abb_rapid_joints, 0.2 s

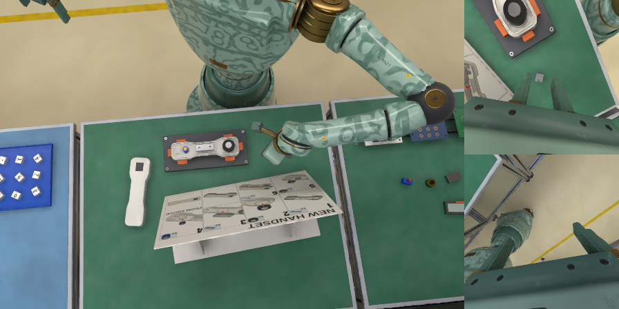R joints 28 133 -17 127 154 -88 43, 296 -414 258, 0 0 -100, 0 -100 0, 110. L joints 116 71 -125 132 115 -74 154, 336 252 61, -7 -24 -97, -97 23 1, 36. Torso joints 326. Base. Camera 639 271 1100, -22 -10 -97, -42 91 0
T_ROB_R: MoveAbsJ [27.9,133.3,-16.8,127.2,153.9,-87.8,42.7], vmax, fine, tool0;
T_ROB_R: g_MoveTo 110.0;
T_ROB_L: MoveAbsJ [116.3,70.7,-125.2,132.3,115.2,-74.4,154.2], vmax, fine, tool0;
T_ROB_L: g_MoveTo 35.7;
Set_torso [325.8];
Set_base [0.0,0.0,0.0];

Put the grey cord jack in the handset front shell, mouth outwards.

T_ROB_L: MoveAbsJ [115.3,70.4,-125.3,132.0,114.1,-73.6,154.0], vmax, fine, tool0;
